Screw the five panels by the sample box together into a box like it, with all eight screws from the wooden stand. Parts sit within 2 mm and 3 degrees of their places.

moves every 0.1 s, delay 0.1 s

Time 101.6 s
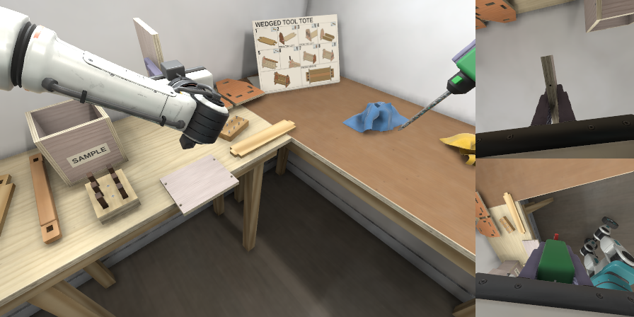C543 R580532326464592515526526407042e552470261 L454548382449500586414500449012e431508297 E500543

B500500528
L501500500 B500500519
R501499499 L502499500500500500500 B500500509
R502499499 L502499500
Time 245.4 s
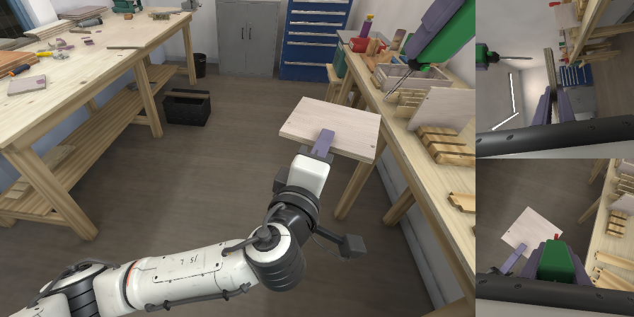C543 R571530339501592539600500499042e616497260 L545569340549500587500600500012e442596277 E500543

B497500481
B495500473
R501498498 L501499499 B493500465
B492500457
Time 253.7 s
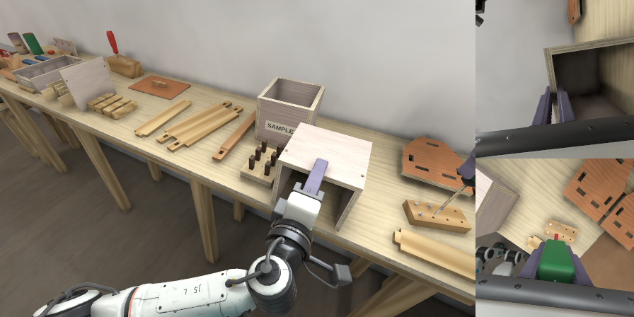C543 R616579324500600501600500499042e631521251 L546586338550500587500600500012e439602270 E500543

R463471499500503500500e491481508
R460470498500503500500e489481511
R459470499e487481513
R459470500500501500500e485480515
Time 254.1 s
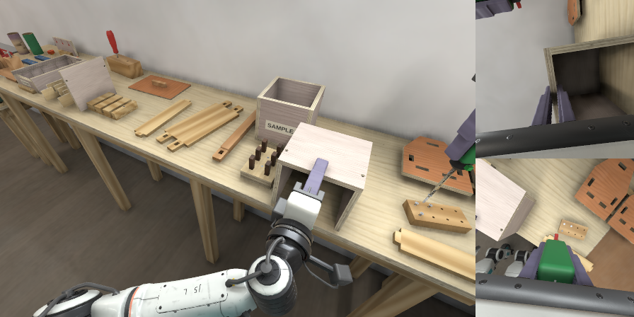C543 R600567324501600501600499495042e628514254 L546586338550500587500600500012e440602270 E500543

R458471502e482479516
R458471503e480479517
R458473505499498501500e477479518
R457476506499497501500e475480518
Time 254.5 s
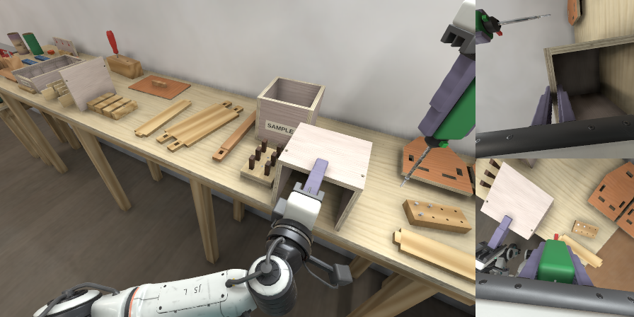C543 R581554325501600501600499494042e620505261 L546586338550500587500600500012e440602270 E500543

R461481506500497501500e476484516
R468486505e481488512
R479493504500498501500e488493508
R491503502
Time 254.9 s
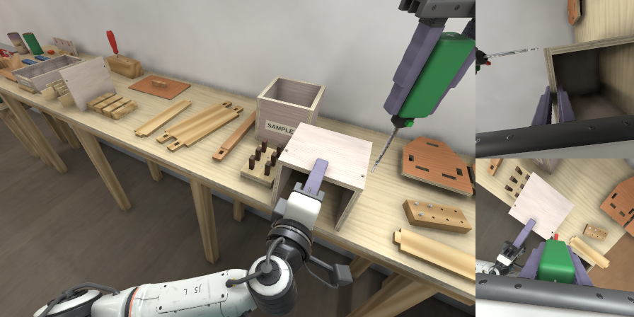C543 R566547327501600501600499498042e610498269 L546586338550500587500600500012e440602270 E500543

R498507501
hold
hold
hold
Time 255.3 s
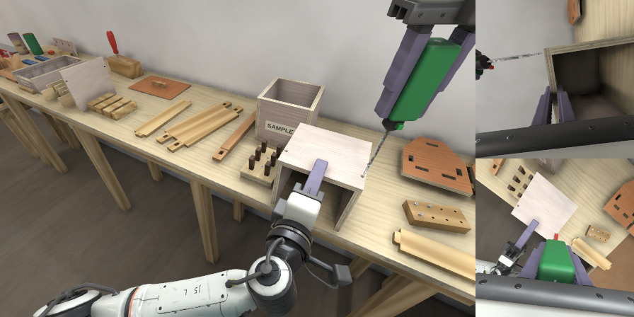C543 R564549328500600500600500499042e609498270 L546587338550500587500600500012e439602270 E500543

hold
hold
R500499501
hold
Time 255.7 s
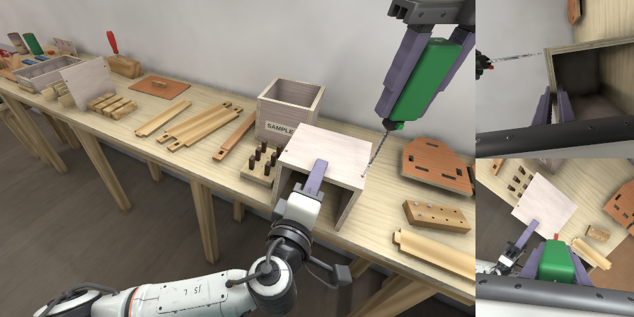C543 R564549328500600500600500499042e609498270 L546587338550500587500600500012e440602270 E500543

R500500501
hold
hold
hold
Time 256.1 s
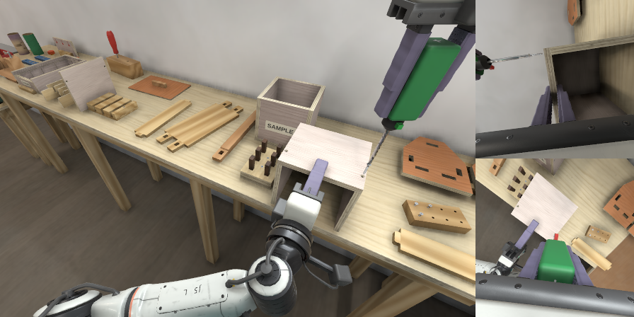C543 R564549328500600500600500499042e609498270 L546587338550500587500600500012e440602270 E500543

R501503501
R501506501
R501509501
R501511501
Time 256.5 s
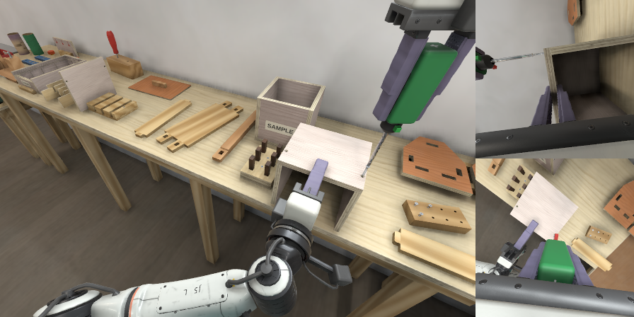C543 R564551328500600500600500499042e609499270 L546587338550500587500600500012e440602270 E500543

R501511500
R500510500
R500509500
hold
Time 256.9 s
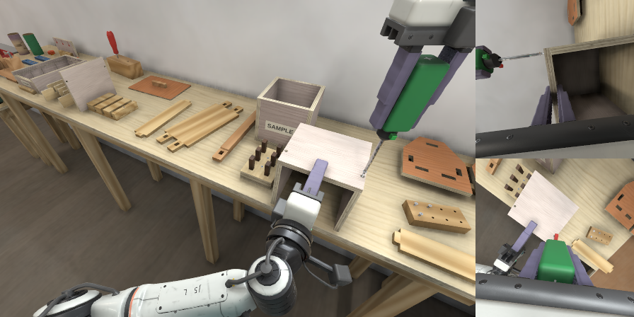C543 R564554329500600501600500499042e611500271 L546587338550500587500600500012e440602270 E500543

R501508500
R501507500
hold
hold
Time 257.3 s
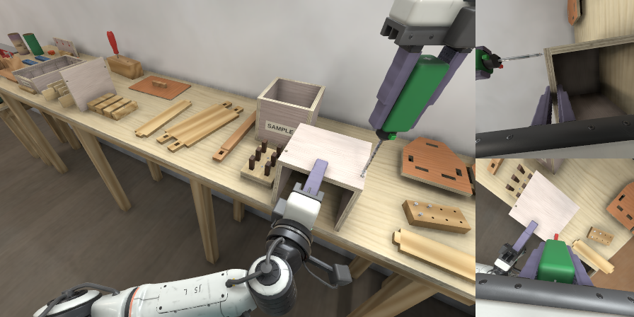C543 R564554328499600501600501500042e611501271 L546587338550500587500600500012e440602270 E500543

hold
hold
R501506500
hold
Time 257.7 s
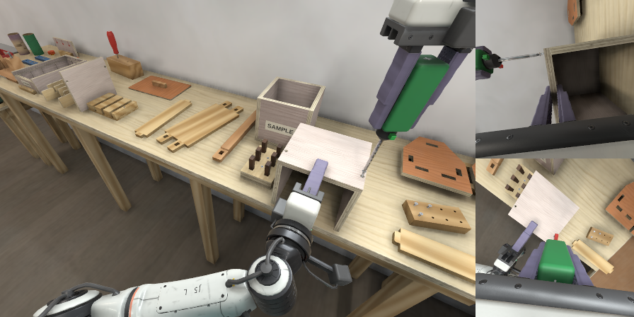C543 R564554329500600501600500500042e611501270 L546587338550500587500600500012e440602270 E500543

hold
hold
hold
R501507500
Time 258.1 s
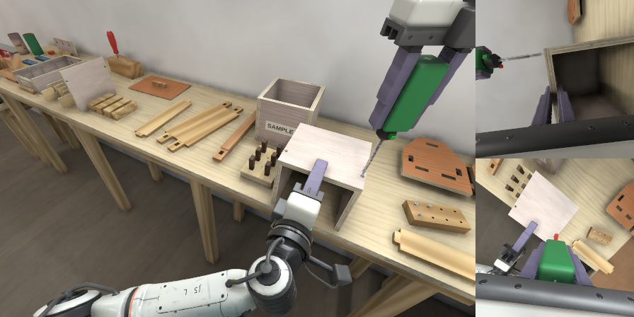C543 R564554329500600502600500500042e611501270 L546587338550500587500600500012e440602270 E500543

R501509500
R501510500
R502511500
R502512500
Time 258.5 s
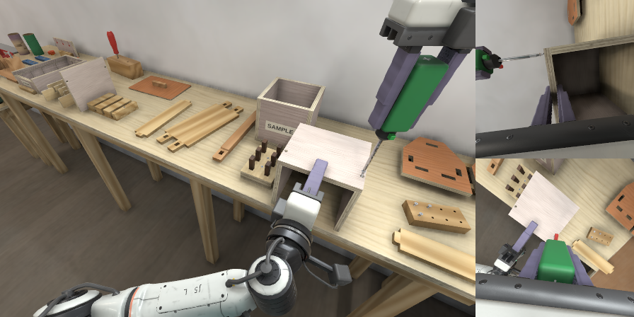C543 R564554329500600502600500500042e611501271 L546587338550500587500600500012e440602270 E500543

hold
R502513501
hold
hold
